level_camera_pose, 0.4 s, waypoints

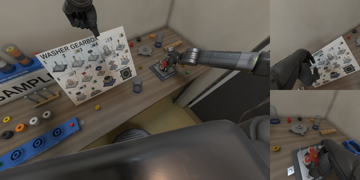R 208 515 488, -35 93 7, 21 0 98, 27, tips 16 18 106, 17 76 108, 6 44 68, -10 41 60, -22 40 54. L -151 223 363, 1 100 0, 60 0 -80, 6, tips 17 -32 106, 18 -62 108, 6 -44 75, -10 -40 66, -22 -39 59. Base. Head -12 59. Camera 566, 0 87 49, 100 0 0
R552629372465593507521500598027t500500500i500500500m500500500r500500500l500500500 L462556341501600500560500420006t500500500i500500500m500500500r500500500l500500500 B500500500 E500500

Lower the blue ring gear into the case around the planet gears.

R552603372465593507521500598029t500499500i499502500m500500506r500500504l500500503 Ll501500500
